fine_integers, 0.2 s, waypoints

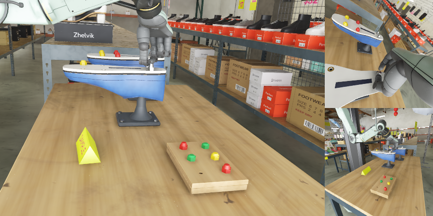R 210 535 160, 0 0 -100, -56 83 0, 7, tips 22 38 128, 24 76 130, 8 52 89, -13 48 80. Base. Camera 932 64 297, -77 56 -29, 57 82 6
21033,53468,16020,9226,-29987,-36,722,2210,3767,12806,2380,7552,13037,819,5248,8939,-1338,4836,7985,0,0,0

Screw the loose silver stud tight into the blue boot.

20999,53410,15780,6769,-30687,75,385,2205,3700,12817,2380,7090,13038,818,5253,8956,-1339,4836,7996,4,-1,-6
